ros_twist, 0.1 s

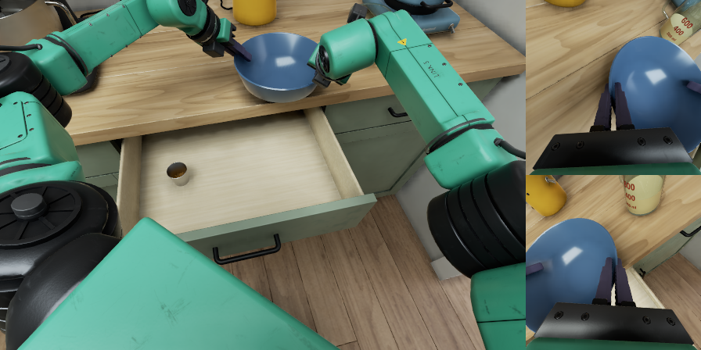R 630 204 981, 64 32 -69, 13 -94 -32, 5. L 596 400 975, 65 -15 -74, 15 -94 32, 5. Camera 114 41 1364, 45 29 -84, 54 -84 0

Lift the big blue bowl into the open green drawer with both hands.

right_twist: {linear: {x: -0.017, y: -0.020, z: 0.065}, angular: {x: 0.00, y: 0.00, z: 0.00}}
right_gripper: {position: 0.001}
left_twist: {linear: {x: -0.018, y: -0.020, z: 0.067}, angular: {x: 0.00, y: 0.00, z: 0.00}}
left_gripper: {position: 0.000}
